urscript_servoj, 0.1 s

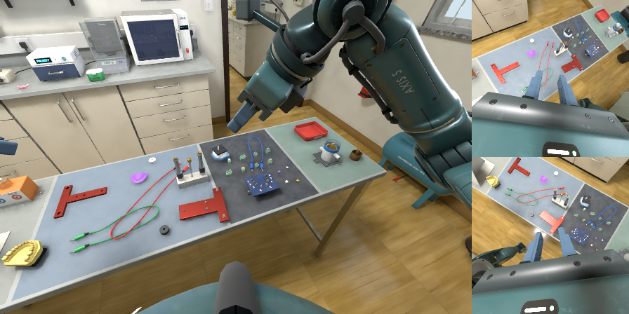R joints 79 23 -47 116 -101 99 17, 419 -8 392, 31 47 -83, 90 -43 10, 32. L joints -31 71 68 128 -81 84 3, 362 379 379, 62 -31 -72, -40 -91 4, 32. Torso joints 502. Base. Head 0 42. Camera 113 0 577, 74 0 -67, 0 -100 0
servoj([1.3776, 0.4059, -0.8268, 2.0171, -1.7713, 1.7301, 0.2990]) # right
rq_move(182) # right
servoj([-0.5429, 1.2367, 1.1936, 2.2387, -1.4055, 1.4669, 0.0575]) # left
rq_move(182) # left
set_torso([0.502])
set_base([0.000, 0.000, 0.0000])
set_head([-0.0003, 0.7344])

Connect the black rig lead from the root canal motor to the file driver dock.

servoj([1.3787, 0.4039, -0.8281, 2.0161, -1.7721, 1.7306, 0.3000]) # right
servoj([-0.5431, 1.2354, 1.1936, 2.2373, -1.4051, 1.4673, 0.0550]) # left
set_base([0.002, 0.016, 0.0141])
